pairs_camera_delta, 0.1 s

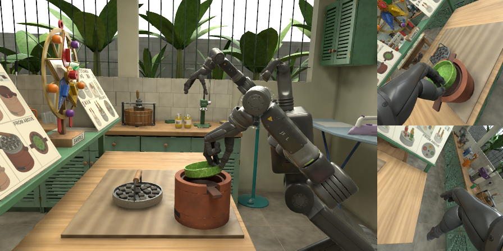R 41 -184 1578, -2 98 17, -96 -7 28, 96, tips 15 -12 123, 21 106 124, 4 106 125, -13 107 122, -28 104 102. L 88 113 843, -2 98 17, 89 10 -45, 0, tips 15 -39 124, 24 -52 125, 6 -53 125, -10 -43 56, -22 -42 51. Base. Camera 442, 3 -98 -17

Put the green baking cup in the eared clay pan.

R: position x=+0 y=+0 z=+0 rotation rx=-0.1 ry=+0.0 rz=+0.0 | L: position x=+0 y=+20 z=+4 rotation rx=+0.0 ry=+0.0 rz=+0.0 thumb thumb_x=+2 thumb_y=-14 thumb_z=-5 index index_x=-2 index_y=+7 index_z=-3 middle middle_x=+0 middle_y=+6 middle_z=-3 ring ring_x=+0 ring_y=+0 ring_z=+0 little little_x=+0 little_y=+0 little_z=+0 | base forward=+0 left=+0 turn_left=+0.0
